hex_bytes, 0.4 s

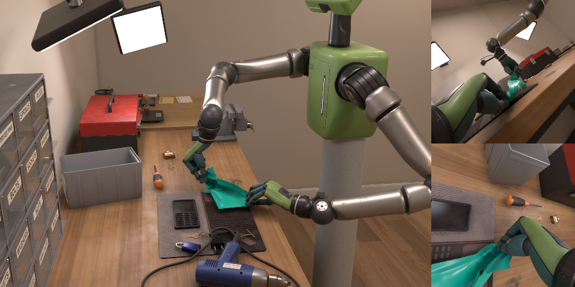R -46 662 1497, 32 94 -10, -86 33 39, 0, tips 13 38 126, 17 48 125, 6 45 62, -10 43 56, -22 42 51. L 112 682 1386, -76 54 37, 48 84 -24, 0, tips 14 -40 125, 21 -52 126, 5 -53 126, -13 -48 122, -28 -49 110. Camera 706, 0 34 94, 100 0 0

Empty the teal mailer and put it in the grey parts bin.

7F78467D2800800800FFF800800800800800800800800800800800800800800800800800800800800800FFF800800800800800800800800800800800800800800800
